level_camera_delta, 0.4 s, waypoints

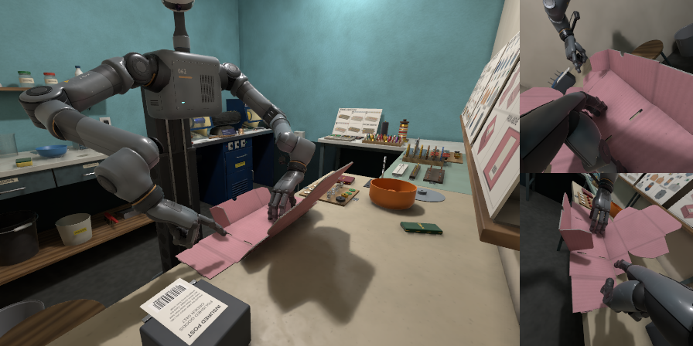R -181 338 498, -4 100 -1, 97 4 23, 0, tips 35 77 95, 33 142 96, 6 40 65, -13 38 59. L 79 367 753, 6 99 -8, 65 3 76, 96, tips 17 11 121, 29 -106 123, 6 -107 125, -18 -106 121. Base. Camera 1204, 0 30 96, 100 1 0

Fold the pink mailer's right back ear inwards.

R560500460501499499500t500500500i500501499m500499500r500500501 L499515502503500500490t500496501i500500501m500506502r500500500 B500500500
